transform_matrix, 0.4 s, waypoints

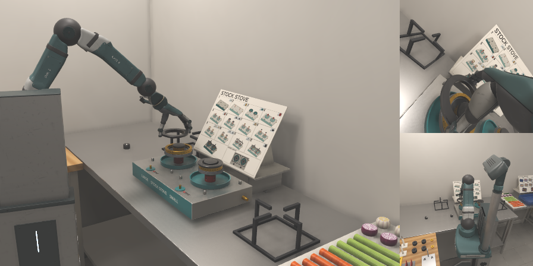R 93 -561 196, -8 -3 -100, 15 -99 2, 96, tips 15 -16 120, 21 113 119, 4 112 121. Base. Camera -1506 -124 695, 90 -31 -29, -32 -95 1
matrix: 0.985 0.153 -0.084 0.093 0.151 -0.988 -0.033 -0.561 -0.088 0.019 -0.996 0.196; gripper: 0.096; thumb: 0.015 -0.016 0.120; index: 0.021 0.113 0.119; middle: 0.004 0.112 0.121
base: 0.000 0.000 0.000

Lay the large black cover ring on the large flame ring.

matrix: 0.992 0.082 -0.094 0.048 0.080 -0.996 -0.029 -0.567 -0.096 0.021 -0.995 0.176; thumb: 0.015 0.000 0.124; index: 0.020 0.102 0.123; middle: 0.004 0.108 0.122
